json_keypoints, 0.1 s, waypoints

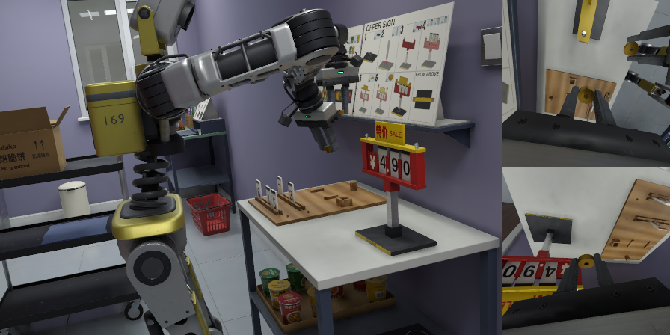R 452 -13 254, 37 20 -91, -47 88 0, 29. L 529 91 332, 0 0 -100, -100 -9 0, 29. Base. Camera 42 -1142 465, 17 96 -20, 98 -19 -11
{"right": {"points": [406.8, -36.4, 362.8, 463.2, -34.1, 254.1, 440.1, 9.0, 254.1]}, "left": {"points": [529.3, 90.8, 451.5, 504.5, 88.6, 331.6, 553.1, 93.2, 331.4]}, "base": [0.0, 0.0, 0.000]}

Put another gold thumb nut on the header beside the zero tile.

{"right": {"points": [426.3, -99.3, 408.6, 474.8, -82.7, 299.6, 464.4, -65.2, 299.5]}, "left": {"points": [554.6, 23.3, 447.6, 535.3, 18.1, 327.7, 572.7, 28.6, 327.5]}}
